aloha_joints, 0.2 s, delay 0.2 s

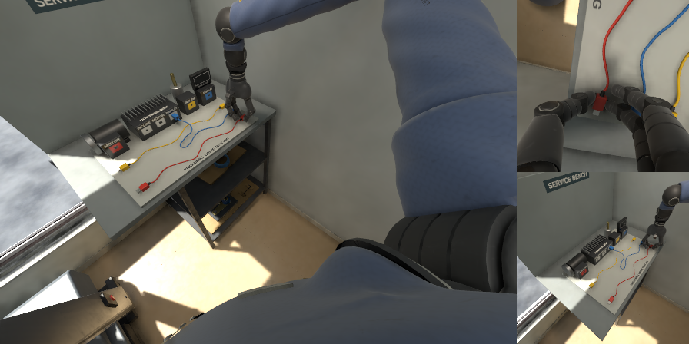R joints 111 32 -126 91 -66 15 110, 853 -250 36, 3 -2 -100, 79 61 1, 21, tips 0 -24 178, 15 23 180, -15 15 179. Torso joints 590. Base. Camera 124 -33 598, 57 -23 -79, -38 -92 0
[1.935, 0.559, -2.191, 1.592, -1.145, 0.264, 1.915, 0.13, 0.000, -0.024, 0.178, 0.015, 0.023, 0.180, -0.015, 0.015, 0.179, 0.590, 0.000, 0.000, 0.000]

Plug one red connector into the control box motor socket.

[1.930, 0.558, -2.195, 1.597, -1.141, 0.252, 1.916, 0.00, 0.000, 0.013, 0.158, 0.015, -0.008, 0.166, -0.015, -0.013, 0.165, 0.589, 0.000, 0.000, 0.000]
